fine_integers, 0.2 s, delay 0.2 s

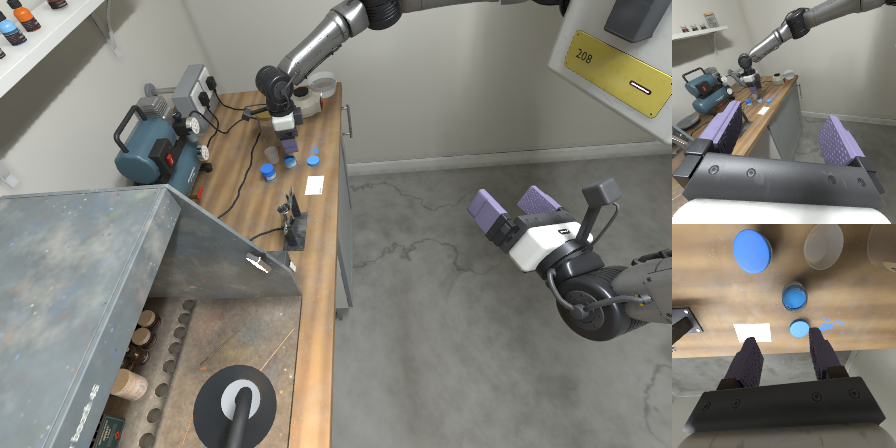R 642 -403 114, -1 0 -100, -24 -97 0, 58. L 409 160 322, 2 -100 -3, -93 -1 -38, 94. Base. Camera 707 407 731, -11 -61 -79, -94 33 -12
64187,-40323,11431,-31175,3826,90,5800,40948,16039,32181,10380,-15045,14883,9400,0,0,0

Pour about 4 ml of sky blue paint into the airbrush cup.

65872,-43016,8749,-31138,4358,-43,5800,40976,16044,32170,10378,-15046,14881,9400,-6,-19,-1
